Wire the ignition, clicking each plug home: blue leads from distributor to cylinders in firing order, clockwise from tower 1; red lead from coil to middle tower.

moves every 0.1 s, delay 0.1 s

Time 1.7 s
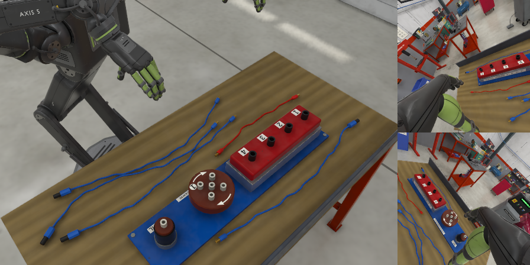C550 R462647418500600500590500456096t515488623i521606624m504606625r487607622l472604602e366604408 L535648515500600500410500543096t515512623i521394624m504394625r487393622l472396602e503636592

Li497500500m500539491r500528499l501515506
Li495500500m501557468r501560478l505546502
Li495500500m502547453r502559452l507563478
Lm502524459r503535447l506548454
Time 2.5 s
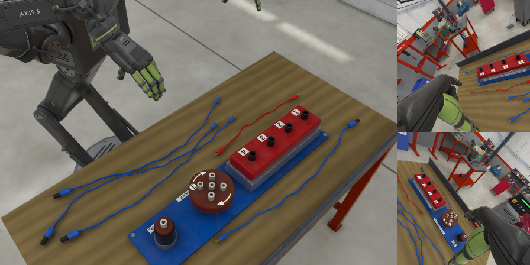C550 R462647418500600500590500456096t515488623i521606624m504606625r487607622l472604602e366604408 L535648515500600500410500543072t515512623i515395624m506457574r490460567l478460562e503636592

Ri499500500m500490500r500497501 Ll501500497
Ri497500500m500466493r500476499l501488505 Ll501500499
Ri495500500m501445471r501442481l505457504 Ll501501499
Ri495500500m502450457r502440455l507437481
Rm501472461r502461450l505449456
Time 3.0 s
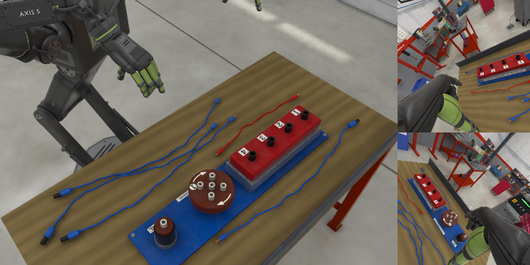C550 R462647418500600500590500456076t515488623i517605624m505552599r488551604l476561606e366604408 L535648515500600500410500543072t515512623i515395624m506457574r490460566l479461560e503636592

Rl503477458
Rm501497492r501499488
Rm501500495l500501491
Rr501500498l500501496 B501501499
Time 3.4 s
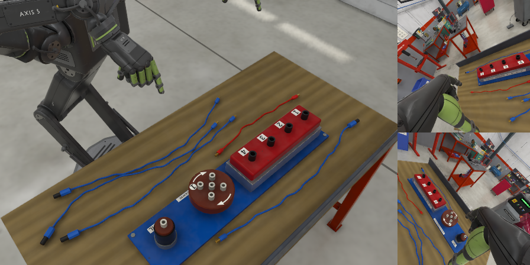C550 R462647418500600500590500456071t515488623i515605624m506543577r490540570l479538563e366604408 L535648515500600500410500543072t515512623i515395624m506457574r490460566l479461560e503636592

Rm500501497r500500498l500501497 B506504494
Rr500500496 B516509485
B527515475
B536521466
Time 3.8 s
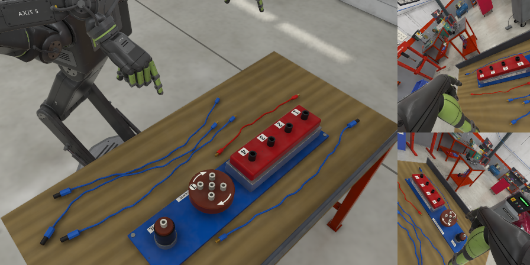C550 R463646416501600500588499452072t515488623i515605624m506544574r490540567l478539560e368604410 L539647509501600500412501547072t515512623i515395624m506457574r490460566l479461560e513636588

B544525459
B551528454
B555530450
B556531448
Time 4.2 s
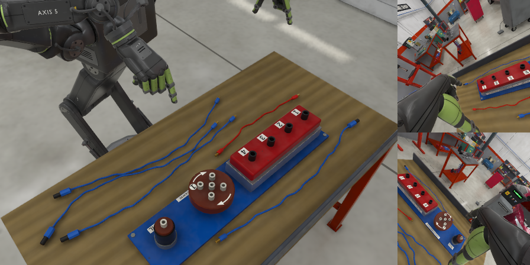C550 R475647408500600500580499441072t515488623i515605624m506544574r490540566l478539560e378604416 L563648491500600500419500558072t515512623i515395624m506457574r490460566l479461560e546636573

B555530448
B552528451
B547526456
B540523463
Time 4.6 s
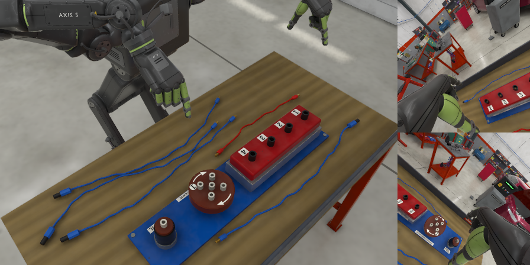C550 R484647398500600500571500429072t515488623i515605624m506544574r490540566l478539560e388604421 L583648467500600500428500570072t515512623i515395624m506457574r490460566l479461560e577636551

B531518471
B521512480
B511506489
hold
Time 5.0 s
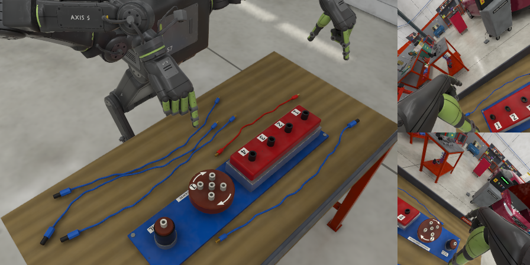C550 R487647394500600500566500425072t515488623i515605624m506544574r490540566l478539560e392605423 L591648456500600500433500574072t515512623i515395624m506457574r490460566l479461560e591636540

hold
hold
hold
hold
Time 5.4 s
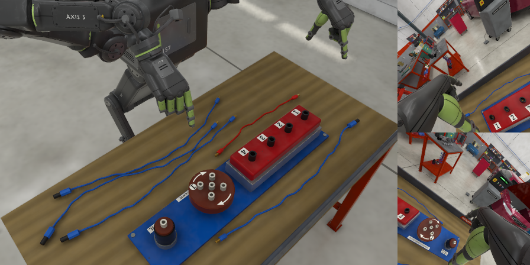C550 R485647394501600500566499425072t515488623i515605624m506544574r490540566l478539560e393604422 L589648456500600500433500574072t515512623i515395624m506457574r490460566l479461560e590636540

hold
hold
hold
L498498502
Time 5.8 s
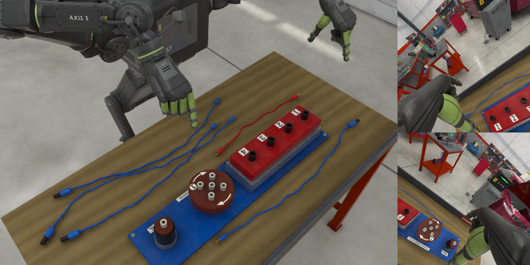C550 R486647394500600500566500425072t515488623i515605624m506544574r490540566l478539560e393604422 L590648456500600500433500574072t515512623i515395624m506457574r490460566l479461560e591636540

R499499501 L499499501
hold
hold
hold
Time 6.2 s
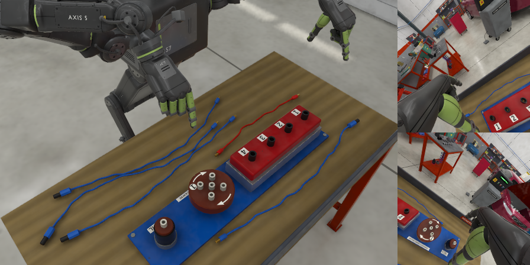C550 R486647394500600500566500425072t515488623i515605624m506544574r490540566l478539560e393604422 L590648456500600500433500574072t515512623i515395624m506457574r490460566l479461560e591636539

hold
hold
hold
hold
hold
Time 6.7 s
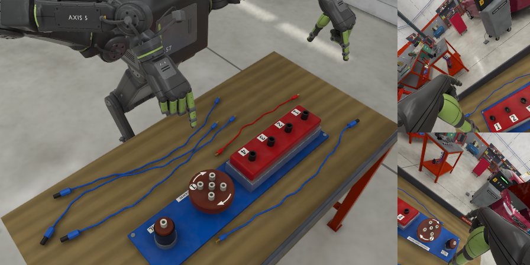C550 R486647394500600500566500425072t515488623i515605624m506544574r490540566l478539560e393604422 L590648456500600500433500574072t515512623i515395624m506457574r490460566l479461560e591636539

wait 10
R498499500
R495498497500502499500
R491497492501504498500
R486496487501506497500
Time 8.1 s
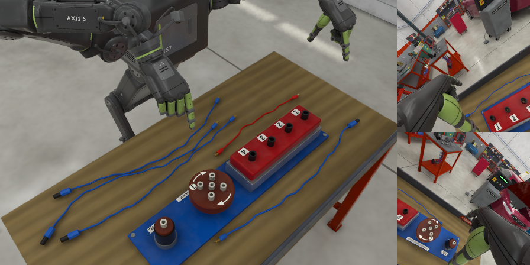C550 R484646392502600500564499423072t515488623i515605624m506544574r490540566l478539560e392606422 L590648456500600500433500574072t515512623i515395624m506457574r490460566l479461560e591636540

R481497482501508496500
R477497478502510495500e484514501
R473499475503512494500e482517501
R469502474504513494500e481522500
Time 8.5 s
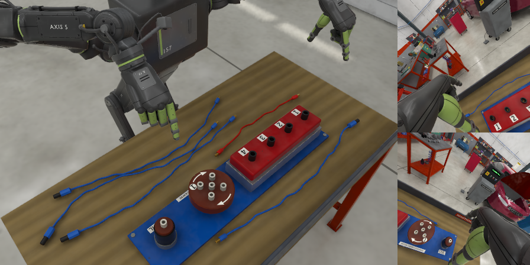C550 R477646384508600502554497416072t515488623i515605624m506544574r490540566l478539560e387610422 L590648456500600500433500574072t515512623i515395624m506457574r490460566l479461560e591636540

R467507473505514493500e480527499
R466512472506514493500e481531498
R466517473508514493500e483536496
R469524474510514493500e486540494
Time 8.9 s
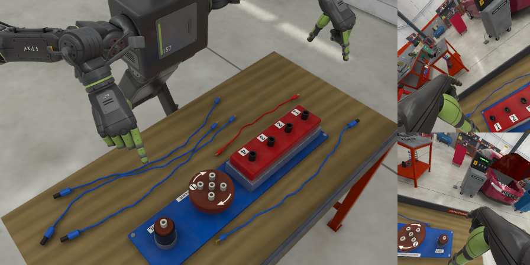C550 R461651370522597510532502405072t515488623i515605624m506544574r490540566l478539560e376627421 L590648456500600500433500574072t515512623i515395624m506457574r490460566l479461560e591636540

R474531476511513493500e490544492
R480538479512512493500e495544491
R490544483513510494500e501546488
R501547487513508496500e509549484
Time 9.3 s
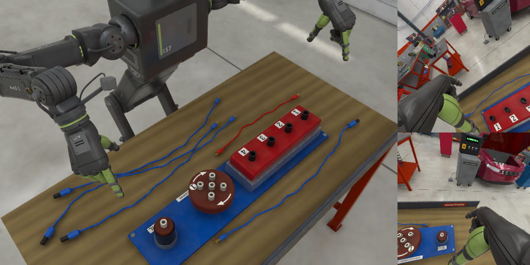C550 R453667360536591522516517403072t515488623i515605624m506544574r490540566l478539560e374647417 L590648456500600500433500574072t515512623i515395624m506457574r490460566l479461560e591636539

R512550492514505498500e517548481
R524550497514503499500e525545480
R538546502513500500500e536540476
R548543508512497503500e543536476
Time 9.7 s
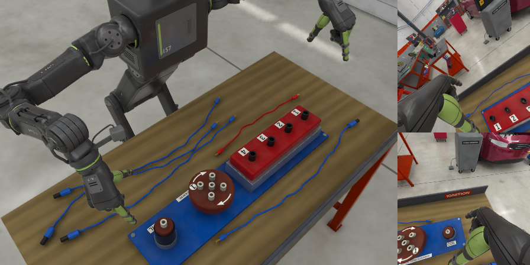C550 R462689358539583539512538408072t515488623i515605624m506544574r490540566l478539560e384666408 L590648455500600500433500574072t515512623i515395624m506457574r490460566l479461560e591636540

R556538513509494505500e550528476
R561533517506492508500e555519477
R561527521503490511500e558511479
R558523523500488513500e558504483
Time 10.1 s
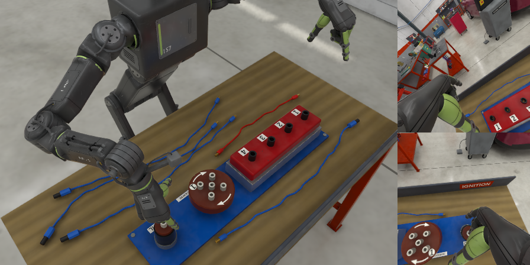C550 R488704365524582552518549415072t515488623i515605624m506544574r490540566l478539560e408675398 L590648456500600500433500574072t515512623i515395624m506457574r490460566l479461560e591636540

R553520524497486514500e557498487
R546517523494486515500e555491490
R539514520492486516500e552488494
R533511517489486516500e549485497
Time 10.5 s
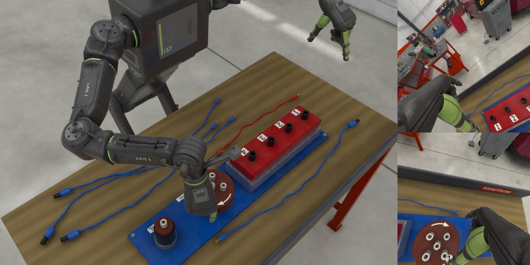C550 R508712374494587548524548416072t515488623i515605624m506544574r490540566l478539560e432672394 L590648456500600500433500574072t515512623i515395624m506457574r490460566l479461560e591636540

R528507513487486516500e546483500
R524503509486487515500e542483503
R520499504485489515500e541480505
R515496500484490514500e537478506
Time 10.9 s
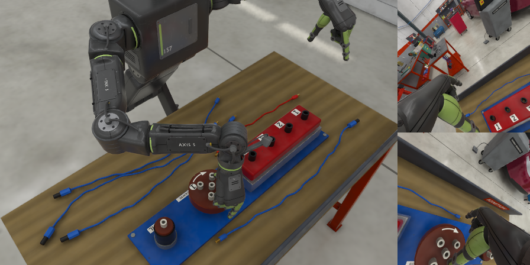C550 R518715377465590526530537412072t515488623i515605624m506544574r490540566l478539560e450664394 L590648456500600500433500574072t515512623i515395624m506457574r490460566l479461560e591636540

R511493496484492514500e532481508
R508490491484494513500e528482509
R504489488484497512500e524483509
R500488485484499511500e521486508
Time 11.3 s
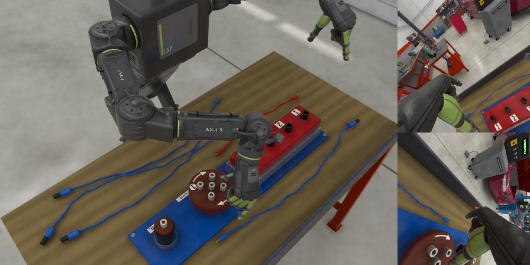C550 R521711372446584501532522408072t515488623i515605624m506544574r490540566l478539560e462656398 L590648456500600500433500574072t515512623i515395624m506457574r490460566l479461560e590637540

R498487483485500509500e518490508
R497488483486501508500e514493507
R495489485488502507500e513493507
R495489488490502505500
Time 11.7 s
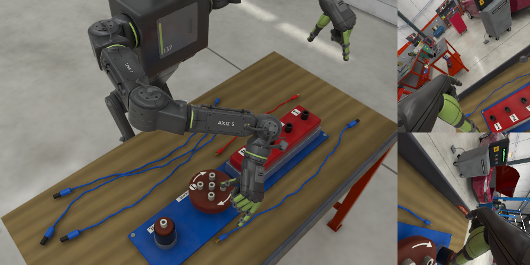C550 R520705364435575486529507404072t515488623i515605624m506544574r490540566l478539560e469651401 L590648456500600500433500574072t515512623i515395624m506457574r490460566l479461560e591636540

R496492491493501504500
R497492493495501503500
R498496497
R499498500499500500500
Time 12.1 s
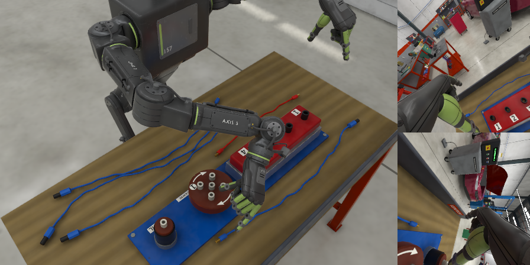C550 R519703361432571481527501404072t515488623i515605624m506544574r490540566l478539560e471650402 L590648456500600500433500574072t515512623i515395624m506457574r490460566l479461560e591636540

hold
hold
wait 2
R498499500
R497499501
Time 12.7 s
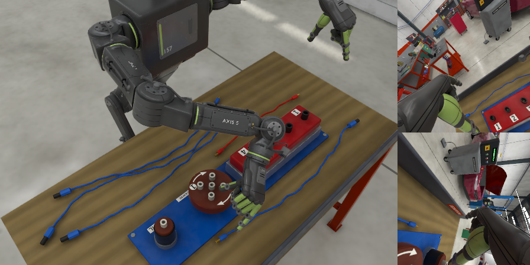C550 R519703361432571481527500404072t515488623i515605624m506544574r490540566l478539560e470650402 L590648456500600500433500574072t515512623i515395624m506457574r490460566l479461560e591636540

hold
hold
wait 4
Rt500501501i500498501 L499499501t500499501i500502501
R498500500t500512502i500483502 L502501502t500488502i500517502
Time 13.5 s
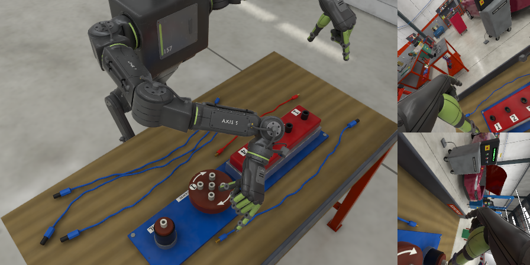C550 R519703361432571481527500404072t515488623i515605624m506544574r490540566l478539560e470650402 L590648456500600500433500574072t515512623i515395624m506457574r490460566l479461560e591636540

R498502500t500512501 L506504503t500488501
R499505501t500513501i500487500 L513513505501500499500t500487501i500513500
R499507501t500508500i500491499 L519523507501501498500t500492500i500509499
R499510501i500489500 L524533509502501497500i500511500
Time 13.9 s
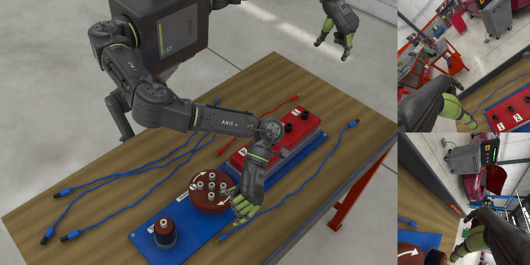C550 R519705361432571481527500404047t515503626i515587625m506544574r490540566l478539560e470652402 L596654458501600501433500575047t515497626i515413625m506457574r490460566l479461560e591640543

R499513501t500503498i500488500 L528539511503501497500t500497498i500512500
R499517501t500508499i500488500 L529543511503502496500t500492499i500512500
R498520500t500511500i500490500 L529544510503502495500t500489500i500505500
R498522500t500511500i500495500 L528544510504503494500t500489500i500505500e500516514
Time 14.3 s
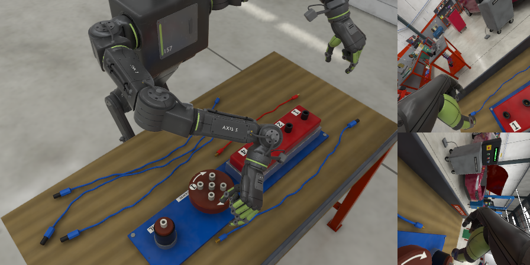C550 R519713361432571481527500404033t515510624i515572625m506544574r490540566l478539560e471656402 L609673462507600506435500576033t515490624i515427625m506457574r490460566l479461560e592649551

R498523500t500511500i500496500 L528544510505503493500t500489500e499512513
R498523500t500510500 L528544509505503493500t500501500i500502500
R498524501t500502500i500495499l500500499 L527545510505503493500t500490498i501513497m500499499r500499498l500500499
R499521501t501516496i502481494m500500498r500501498l501500498e506512505 L527543509504503493500t500496500i500501500m500499500r501500500l500499500
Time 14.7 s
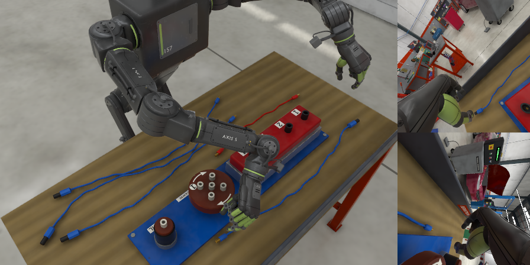C550 R519723361432571481527500404020t515521624i515568625m506544574r490540566l478539560e473662404 L622693467517598513439500579024t515483624i515431625m506457574r490460566l479461559e592655556

R499521500t500504499i500496499m500499500r500501500l501500500e507511506 L528545510504503493500i500498500
R498520500t501518496i502486496m500500498r500501498l500500498 L527545510505503493500t500495500i500501500
R499517500t499496502i498511503m500500501r500500501l500500501 L526545509505502493500t500499500i500497500
R498516500 L525546508504502494500r499500500l500501500
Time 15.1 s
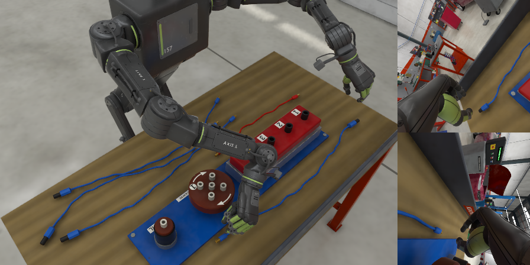C550 R519732361432570481527500404001t516534622i517556622m506543573r490541565l479539558e475667406 L636713471527594519442500582016t515475624i516433625m506456574r491460566l479460560e591662557

R498513501i498512503 L524544508503502495500i499496501
R498511501m500500501 L520540508502502496500e500512491
R499509501 L515535506502502496500
R499507500i500501500 L510529504
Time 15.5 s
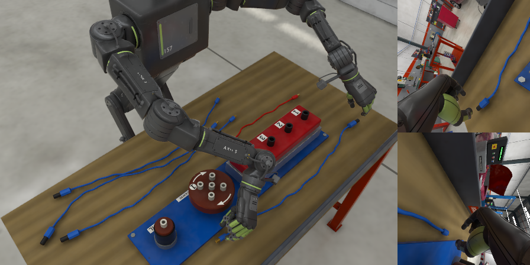C550 R519737362432571481527500404015t515526624i515568625m506544574r490540566l479539560e475670407 L645729474533592522445500583019t515476624i515429626m506456574r490460566l478461560e591666555

R498506500 L504524502501500498500
R498503500 L501515500
R498502500 L499508500
L499503501
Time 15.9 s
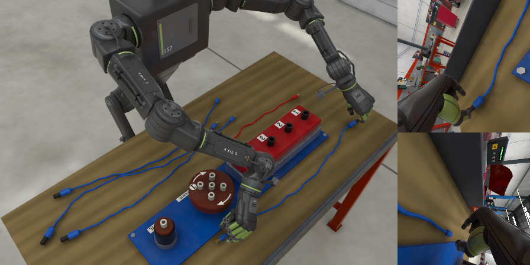C550 R519740361432571481527500404016t515525625i515568625m506544574r490540566l479539560e476672408 L647739475535591524445500583019t515477624i515429626m506456574r490460566l478461560e590671552

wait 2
L498498500
hold
R498503501 L497501498
R497509501500501500500 L497504497
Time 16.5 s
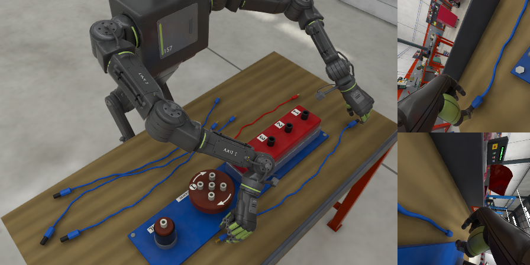C550 R519740361432571481527500404016t515525625i515568625m506544574r490540566l479539560e476672408 L647740475535591523445500583019t515477624i515429626m506456574r490460566l478461560e590671552

R498516501500502500500 L496510497
R499519501500502499500 L497516498
R499515501500502499500 L498517499
R498508500 L498514500500499499500
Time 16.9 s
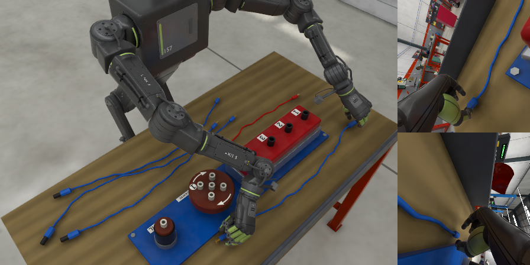C550 R518747362431571483524500403015t515526624i515568625m506544574r490540566l479539560e479678412 L646746474535591524445500583019t515477624i515429626m506456574r490460566l478461560e590674550

R498504501 L498509500
Rt501498500 L499504500
Rt501497500 L498503501
hold
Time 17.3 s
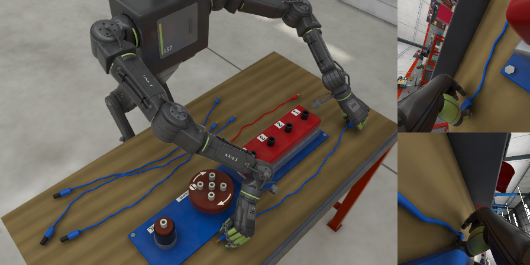C550 R518749362432571484523500403013t515528624i515568625m506544574r490540566l479539560e479679413 L646749474536590524444500583019t515477624i515430625m506456574r490460566l478461560e590676549

Rt501496501
Rt501495501 Lt501500501i501500500
Rt500501501i500495500 Lt501495501i501506500
R498499500t500503500 L499499501t501495500
L499495501t501500500
Rt501504500i501494500 L499495501i500506500
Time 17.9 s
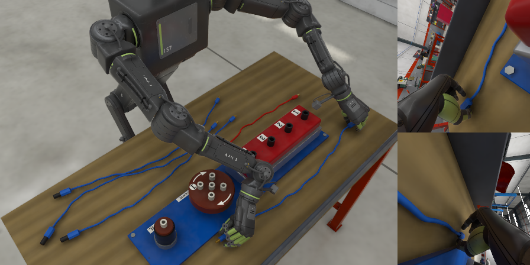C550 R518749362431571484523500403011t515529624i515565626m506543574r490540566l479539560e479679413 L646748474536590524444500583014t515474625i515434626m506456574r490460566l478461560e590675549

Ri501494500 Li500505500
R498499501t500503501i501494500 Lt500501500i500505500
R498499501t500504500i501493499 Li501506500
Rt500503499i501494498 Li501506500
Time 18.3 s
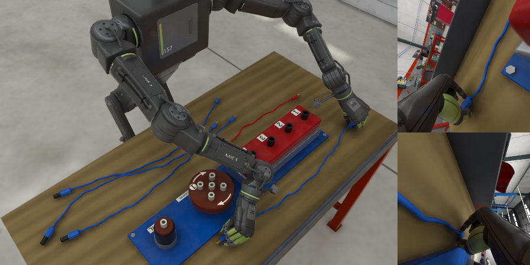C550 R518749362431571483523500403007t515531625i515562626m506543574r490540566l479539560e479678412 L646748474535590524444500583014t515476625i515440626m506456574r490460566l478461560e590675549

Rt501511496i502487495m500500497r500500498l500500498 Li501506500
Rt502518493i503481492r500500497 Lt500495499i500504498
Rt501514495i502486495m500500497l501500497 Lt501487497i502510495m500500498r500499498l501499498
Rt500507498i501492498m500500497r500500497 L498498501t502480495i503516493m500500497r500500497
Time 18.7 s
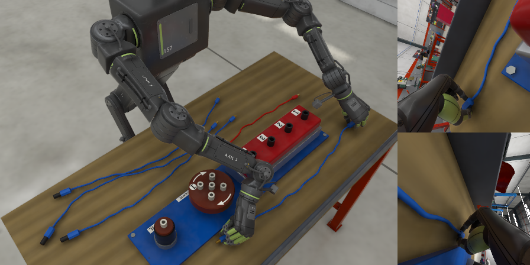C550 R518749362431571484523500403004t515533624i516559625m506544572r490540564l479539558e479678412 L646748474535590524444500583011t515476625i516444626m506456574r490460566l478461560e590675549

Rm500500497r500500497l501501498 L497497501t502479494i504518492l501499497
Rm500500497l500500498 Lm500500497r500500497
Rm500500497r500500497l500500498 Li499519492m500500497r500500497l501500498
Rm500500497l500500498 Lt506481495i492517492m500500497r500500497l500500498
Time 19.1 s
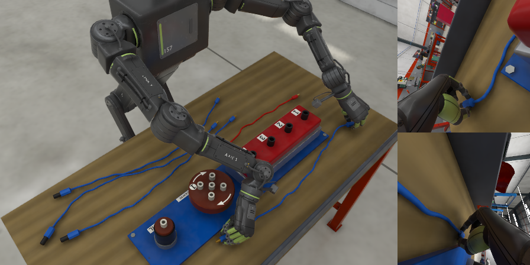C550 R518749362431571484523500403004t515533624i516560626m507544569r491540561l479540555e479678412 L646747474536590524444500583005t512472623i529448624m506456570r490460563l479460556e590675550

Rt501508498m500500497r500500497l500500498 Lt508482495i491518491m500500497r500500497l500500498
R499497500t501512497i502488496m500500497l500501498 L499496500t511474491i497526485m500500497l500500498
R499495500500501499500t501513496i502487495m500500497r499501498l500501498 L498490498499500500500t510471489m500500497r500499497l500499498
R498489500499502497500t501513496i502486495 L495481494498499501500t508468488i505529485m500500497l500499498
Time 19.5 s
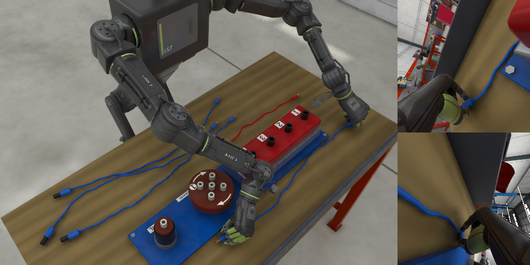C550 R518748362431571484523500403004t515533624i516560626m507544565r491540558l479540553e479678412 L646746474535590524444500583008t515473624i517446625m506456567r490460560l479460554e590674550

R498482500498504494500t501513496i502485495m500501498l500501499 L490472487496497503500i506528486m500500497r500499498l500499498e503489497
R498475499498507490500r500501499l500501499e491482487 L486464478493496505500e504487493
R499469498498509487500e490478486 L481462470490494507500t501469488m500499498r500499499l500499499
R501463497498510485500 L478462465488493508500
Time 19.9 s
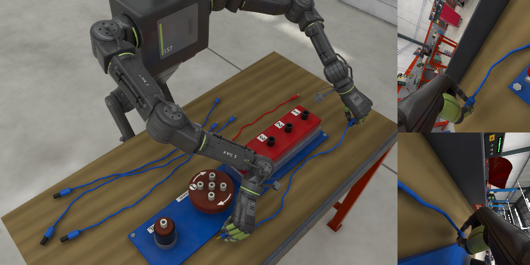C550 R519740361439578487515495401004t516533624i516559626m507545563r490541557l478542551e474670406 L642734467529594517440504580006t521472624i516447625m507456563r490459557l478459552e591670548

R503458496497510484500r500502499 L478464464486493509500
R503455496497511484500 L477466464485492510500t499469488i506528485r500499499
R503455496497511484500 L476466463485492510500
R503460496497510484500e489479493 L476467463486492510500
